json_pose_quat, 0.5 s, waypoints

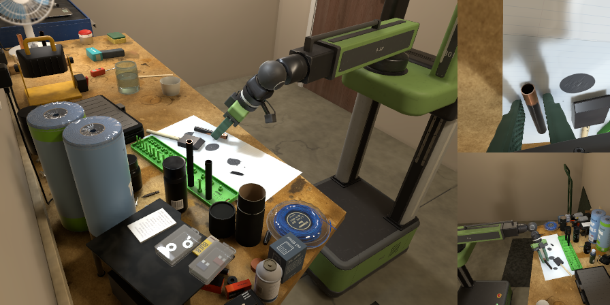R 724 -46 18, 32 -47 -82, 83 56 0, 26. Camera 1192 719 572, -45 -68 -57, -85 53 3
{"arm": {"position": [0.724, -0.046, 0.018], "rotation": [0.263, 0.445, 0.844, -0.142], "gripper": 0.026}}

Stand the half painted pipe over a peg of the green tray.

{"arm": {"position": [0.727, -0.043, 0.024], "rotation": [0.289, 0.454, 0.833, -0.132], "gripper": 0.000}}
